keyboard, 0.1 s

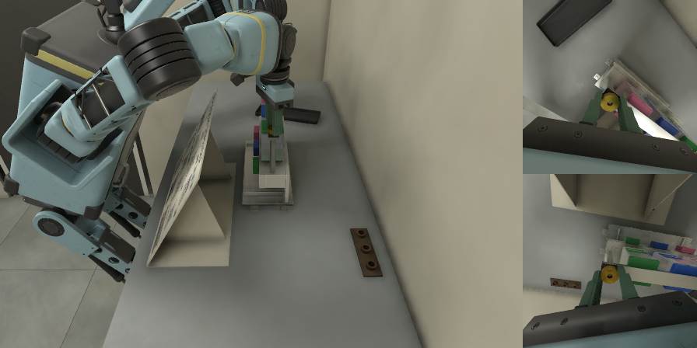R 28 444 778, 0 100 0, -39 0 92, 28. L 26 450 1082, 0 100 0, 44 0 -90, 28. Base. Camera 690, 0 60 80, 100 0 0

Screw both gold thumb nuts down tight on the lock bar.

R> e12 x9 L> e11 x9
